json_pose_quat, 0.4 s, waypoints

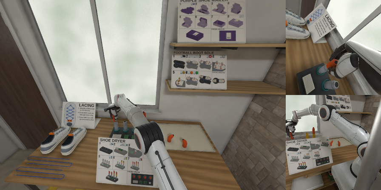R 772 486 220, 3 1 -100, 76 64 3, 27, tips 22 40 177, 34 87 177, 9 90 177, -14 61 79, -31 60 72. Base. Camera 34 166 853, 88 7 -46, 8 -100 0
{"arm": {"position": [0.772, 0.486, 0.220], "rotation": [0.010, 0.422, 0.906, 0.012], "gripper": 0.027, "thumb": [0.022, 0.040, 0.177], "index": [0.034, 0.087, 0.177], "middle": [0.009, 0.090, 0.177], "ring": [-0.014, 0.061, 0.079], "little": [-0.031, 0.060, 0.072]}, "base": [0.000, 0.000, 0.000]}

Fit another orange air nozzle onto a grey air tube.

{"arm": {"position": [0.774, 0.486, 0.210], "rotation": [0.010, 0.421, 0.907, 0.012], "gripper": 0.012, "thumb": [0.021, 0.049, 0.174], "index": [0.033, 0.084, 0.177], "middle": [0.009, 0.083, 0.174], "ring": [-0.015, 0.062, 0.079]}}
